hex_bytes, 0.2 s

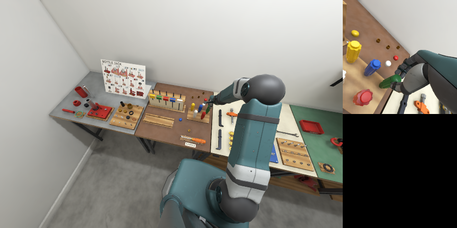R 308 741 546, -1 100 -6, 19 6 98, 20, tips 15 29 124, 21 65 125, 4 65 125. Base. Head 25 58. Camera 859, 0 84 54, 100 0 0

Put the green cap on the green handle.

800800800800800800F197F77A581880681E8017FE812805800800800800800
